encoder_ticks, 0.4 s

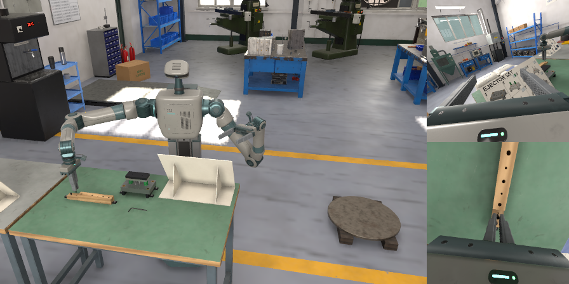R joints 73 73 -76 94 85 -88 -61, 552 -559 922, 1 0 -100, 99 -16 1, 9. L joints 6 33 46 142 -80 77 -18, 442 317 1184, 71 -70 -7, -71 -70 -13, 128. Torso joints 717. Base. Camera 2160 282 2002, -90 -3 -44, -3 100 -1
2880,2881,1186,3113,3013,1048,1355,9,2112,2429,2575,3668,1134,2929,1839,128,717,0,0,2048

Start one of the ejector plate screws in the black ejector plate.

2956,2870,1193,3202,3045,960,1213,0,2112,2430,2574,3668,1134,2929,1840,128,716,0,0,2048
